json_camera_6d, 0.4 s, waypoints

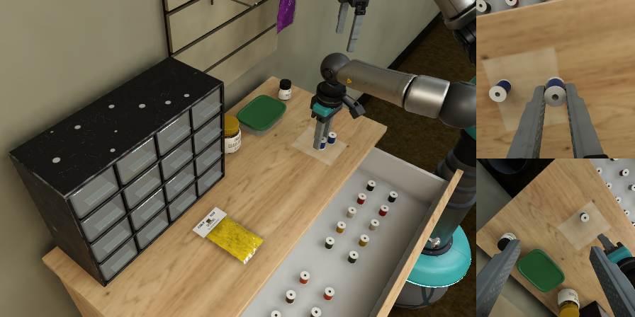R 270 -306 1041, -2 70 72, 13 71 -69, 80. L 219 -45 1097, -1 70 72, -68 52 -52, 22. Camera 972, 2 -70 -72
{"right": {"position": [0.270, -0.306, 1.041], "rotation": [0.992, -0.079, 0.102, 0.127, 0.711, -0.691], "gripper": 0.080}, "left": {"position": [0.219, -0.045, 1.097], "rotation": [0.735, 0.491, -0.467, -0.678, 0.524, -0.516], "gripper": 0.022}}

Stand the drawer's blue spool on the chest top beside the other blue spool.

{"right": {"position": [0.271, -0.306, 1.041], "rotation": [0.992, -0.079, 0.102, 0.127, 0.711, -0.692], "gripper": 0.080}, "left": {"position": [0.211, -0.068, 1.131], "rotation": [0.734, 0.497, -0.462, -0.679, 0.525, -0.513], "gripper": 0.019}}
